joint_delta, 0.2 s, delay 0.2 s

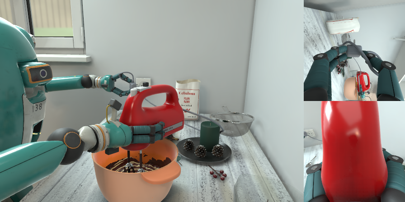R joints 10 61 -19 129 -164 10 -54, 463 -172 961, 77 63 -10, 64 -77 1, 70, tips 0 -43 146, 12 43 147, -12 45 147. L joints -13 46 20 112 -52 25 -85, 448 413 950, 91 -41 -4, -3 -15 99, 33, tips 0 25 144, 12 -25 146, -12 -26 146. Torso joints 463. Base. Camera 388 -770 1195, 14 95 -27, 99 -15 0

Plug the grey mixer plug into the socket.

R499501504504500500501485t500543486i500466492m500465493 L476552390612513083536486t500461479i500532486m500533486 B500500500
